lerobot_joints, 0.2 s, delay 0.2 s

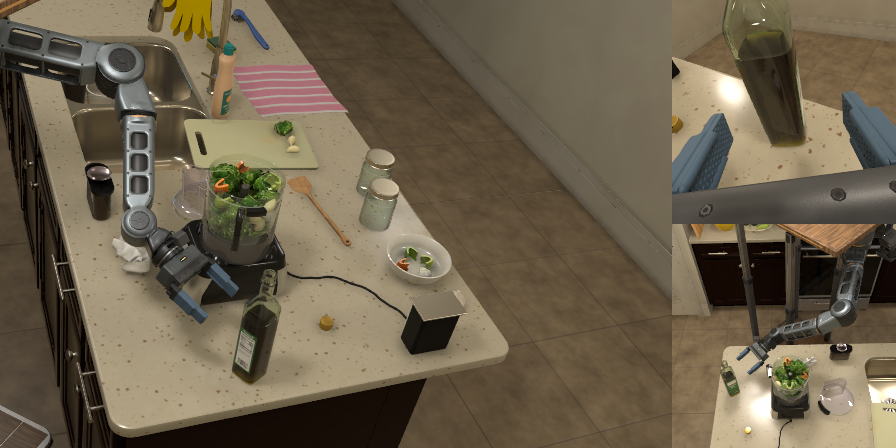R joints 55 87 120 89 5 -43 67, 244 -765 152, -14 -93 -34, -99 15 0, 94. Torso joints 483. Camera -889 -1219 1355, 77 17 -61, 37 -91 21
{"j1.pos": 55.4, "j2.pos": 87.2, "j3.pos": 120.1, "j4.pos": 88.5, "j5.pos": 4.6, "j6.pos": -43.4, "j7.pos": 66.8, "grip.pos": 100, "t1.pos": 483.4}

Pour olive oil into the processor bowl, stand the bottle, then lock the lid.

{"j1.pos": 57.0, "j2.pos": 81.7, "j3.pos": 117.6, "j4.pos": 75.6, "j5.pos": 14.3, "j6.pos": -30.5, "j7.pos": 64.3, "grip.pos": 100, "t1.pos": 483.3}
